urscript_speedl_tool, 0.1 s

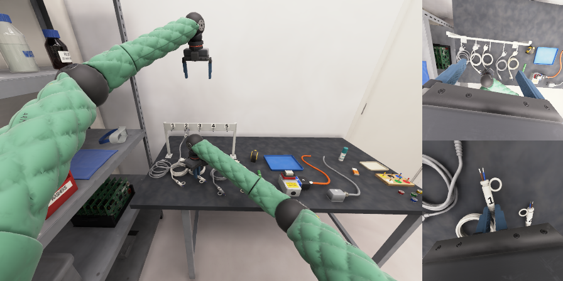R -79 582 705, 0 100 3, -64 3 -77, 12. L -66 85 872, 3 98 19, 99 0 -15, 110. Camera 620, 0 46 89, 100 0 0

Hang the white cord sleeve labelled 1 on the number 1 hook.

speedl(in_tool([-0.037, -0.012, -0.122, 0.27, -0.16, -0.75]), a=5) # right
rq_move(254) # right
speedl(in_tool([0.000, 0.000, 0.000, 0.00, 0.00, 0.00]), a=5) # left
rq_move(0) # left
